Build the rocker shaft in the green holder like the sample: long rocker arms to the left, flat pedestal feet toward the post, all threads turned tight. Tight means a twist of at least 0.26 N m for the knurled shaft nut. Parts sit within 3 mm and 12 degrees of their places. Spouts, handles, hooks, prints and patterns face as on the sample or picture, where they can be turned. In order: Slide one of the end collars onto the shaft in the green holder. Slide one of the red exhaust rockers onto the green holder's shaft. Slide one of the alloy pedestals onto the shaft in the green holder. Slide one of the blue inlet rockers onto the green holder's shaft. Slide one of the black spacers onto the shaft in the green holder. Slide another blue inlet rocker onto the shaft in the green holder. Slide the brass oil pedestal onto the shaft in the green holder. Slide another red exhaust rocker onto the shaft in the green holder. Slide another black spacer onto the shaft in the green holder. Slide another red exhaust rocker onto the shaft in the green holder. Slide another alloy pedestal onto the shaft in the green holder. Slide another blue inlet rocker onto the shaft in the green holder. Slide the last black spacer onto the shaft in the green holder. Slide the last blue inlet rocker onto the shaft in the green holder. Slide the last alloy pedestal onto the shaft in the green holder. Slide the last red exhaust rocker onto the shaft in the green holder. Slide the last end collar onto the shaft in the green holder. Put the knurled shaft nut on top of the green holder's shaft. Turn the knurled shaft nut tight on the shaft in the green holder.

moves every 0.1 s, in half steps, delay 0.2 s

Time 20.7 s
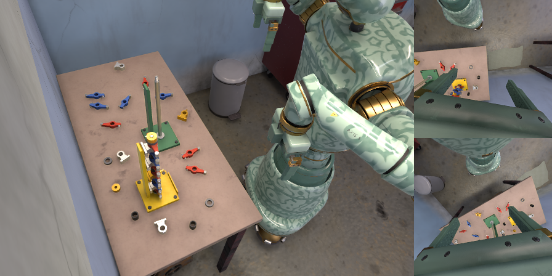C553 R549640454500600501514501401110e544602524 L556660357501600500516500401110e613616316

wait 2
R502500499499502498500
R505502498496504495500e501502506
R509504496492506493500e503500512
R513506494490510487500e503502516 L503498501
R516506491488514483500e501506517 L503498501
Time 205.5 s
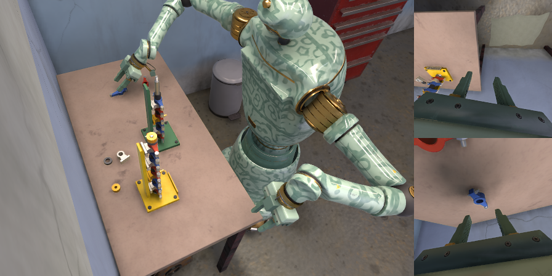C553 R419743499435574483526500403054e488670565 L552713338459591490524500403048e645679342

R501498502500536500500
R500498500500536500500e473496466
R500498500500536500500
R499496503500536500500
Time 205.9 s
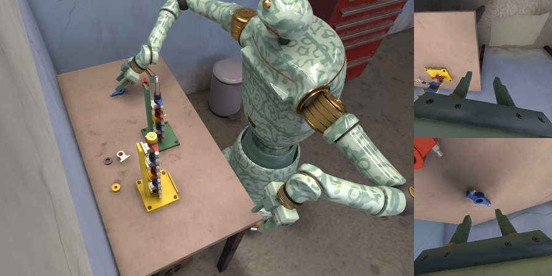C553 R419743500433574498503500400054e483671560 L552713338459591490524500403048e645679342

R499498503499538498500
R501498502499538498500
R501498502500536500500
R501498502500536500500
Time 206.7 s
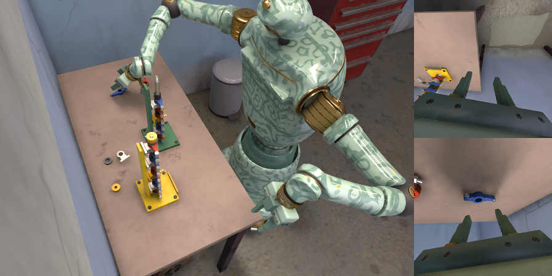C553 R418741500443574535447500415054e475672544 L552713338459591490524500403048e644679342

R501496502500536500500e485494458
R500496500500534500500
R500498500500530500500
R501498502500524500500
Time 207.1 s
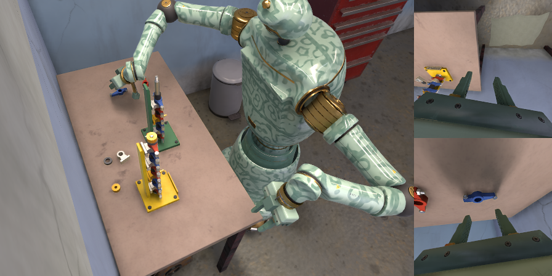C553 R418741500453574547429500430054e472671535 L552713338459591490524500403048e644680342

R503498501500516500500
R502498499500508500500
hold
hold
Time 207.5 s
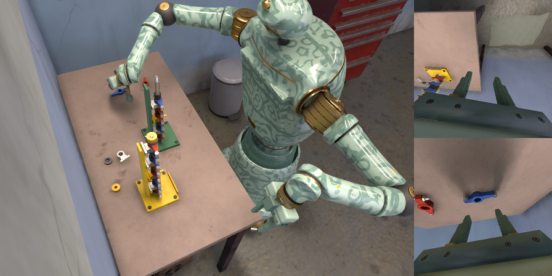C553 R418741500459574553420499440054e470671531 L552713338459591490524500403048e644680342

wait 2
R501500502500500500540
R501500502500500500540
R501498502500500500540
R500498500
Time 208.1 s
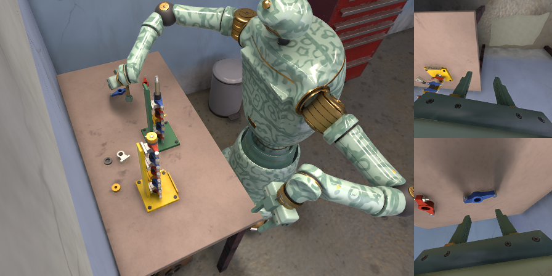C553 R418741501459574553420500440094e470671531 L552713338459591490524500403048e644680342

hold
hold
R499512503
R495536504499498498500
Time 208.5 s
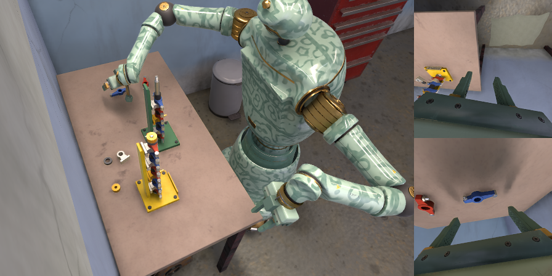C553 R418741501459574553420500440108e470671530 L552713338459591490524500403048e644680342

R494552505499496498500
R495552504
R499538503
R500518500
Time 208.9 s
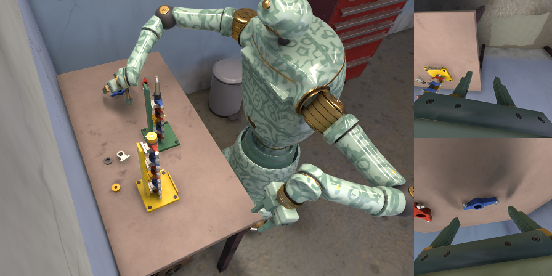C553 R417749501459575553421500438108e471676529 L552713338459591490524500403048e644680342

R502504499
hold
hold
hold
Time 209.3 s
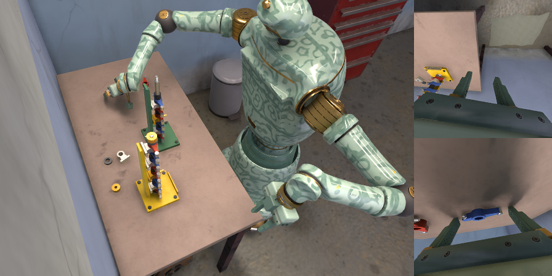C553 R417753501459575552421500438108e471678528 L552713338459591490524500403048e644680342

R500498500500500500460
R500498500500500500460
R500498500500500500460
R500498500500500500490
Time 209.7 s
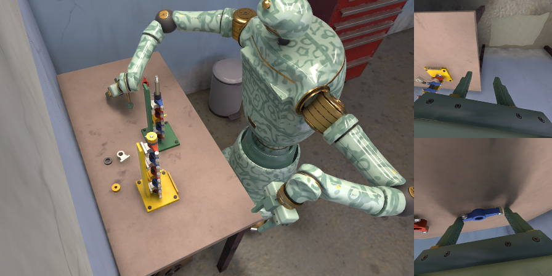C553 R417753501459575552421500438081e471678528 L552713338459591490524500403048e644680342

R500484500500500500490
R503458501500500500490
R506430495500494500500
R515408484500486500500e502448523
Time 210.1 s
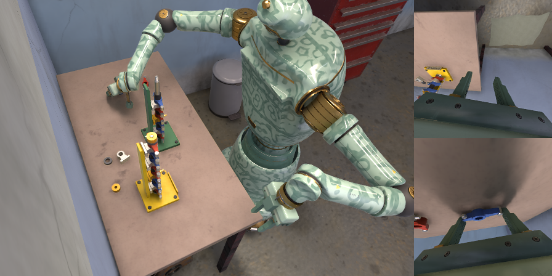C553 R417749501459575552421500438081e471676530 L552713338459591490524500403048e644680342

R524404471500478500500e503446521
R532414464503470501500
R536424457503464501500
R538426454500464500500
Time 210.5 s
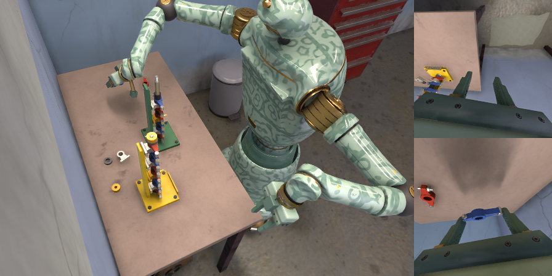C553 R422728494449574544435500424081e472666535 L552713338459591490524500403048e645679342

R538426454500464500500
R537426452500462500500
R537426452500462500500
R538426454500462500500
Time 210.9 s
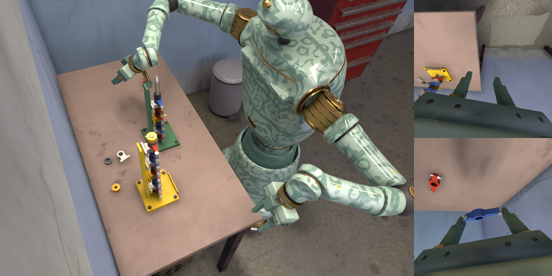C553 R429715485440575530455500411081e473659539 L552713338459591490524500403048e645679342

R540426453500462500500
R538426454500464500500
R537428452500464500500
R537428452500462500500
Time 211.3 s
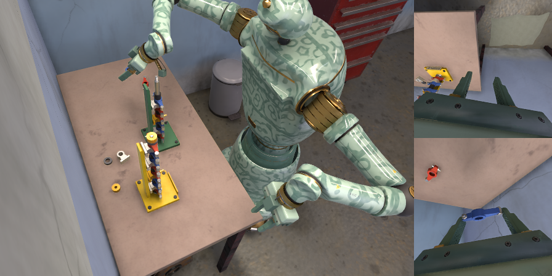C553 R438697474434575510485500401081e475653541 L552713338459591490524500403048e645679342

R538426454501462502500
R538426454501462502500
R538428454500462500500
R538428454500464500500
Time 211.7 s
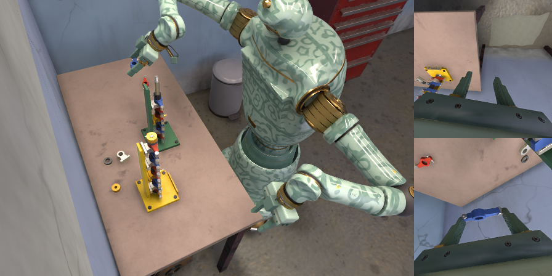C553 R446681464434575491514500401081e476647540 L552713338459591490524500403048e645679342

R542430448500464500500
R550438440500466500500
R554454431500472500500
R562474423500480500500
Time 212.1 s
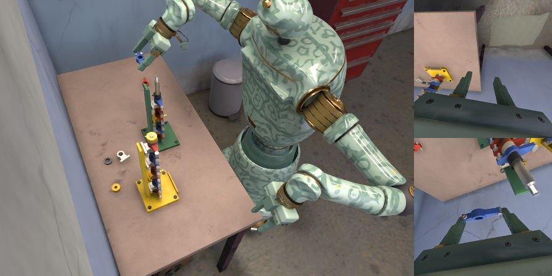C553 R456668451439575475538501408081e476641536 L552713338459591490524500403048e645679342

R557492428500488500500
R547504443
R530506464497498499500
R513502485
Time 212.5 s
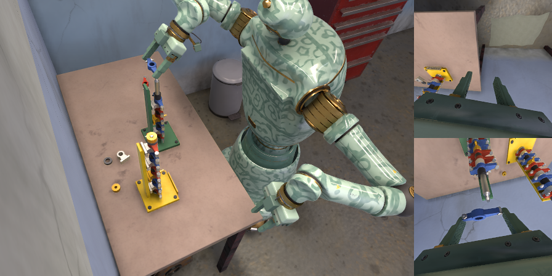C553 R467666437440575471545501411081e476634523 L552713338459591490524500403048e645679342

R504500498
hold
hold
hold
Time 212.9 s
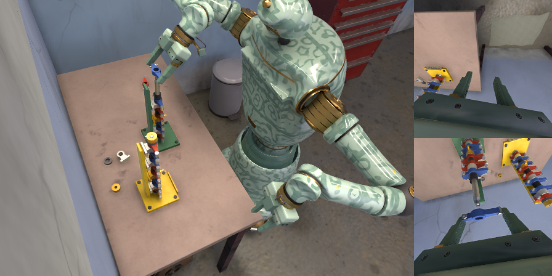C553 R468667436441575470546500411081e476634521 L552713338459591490524500403048e645679342

R502508499
R502518499
R502528499
R500534500
R501540502
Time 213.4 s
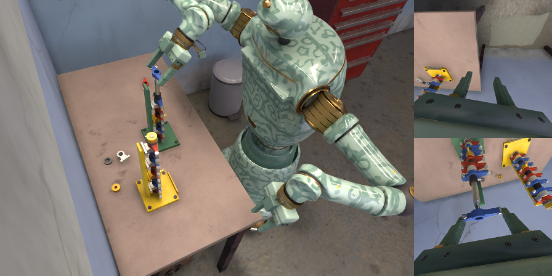C553 R468670436441575470546500411081e475635520 L552713338459591490524500403048e645679342

R503544501
R503554501
R502560499
R501550502
